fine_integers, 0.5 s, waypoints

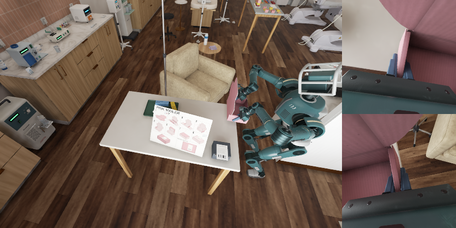R 471 -138 920, 55 -1 -83, -2 -100 0, 9. L 474 93 919, 55 -2 -83, -3 -100 0, 9. Base. Camera 826 972 1929, 13 -63 -76, -98 -20 0
47109,-13772,92017,30000,-323,9004,940,47352,9257,91926,29998,-424,9062,940,0,0,0

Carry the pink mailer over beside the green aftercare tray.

46971,-13819,92046,30008,-286,8941,750,47212,9285,92013,30021,-441,9037,748,-10,123,-19
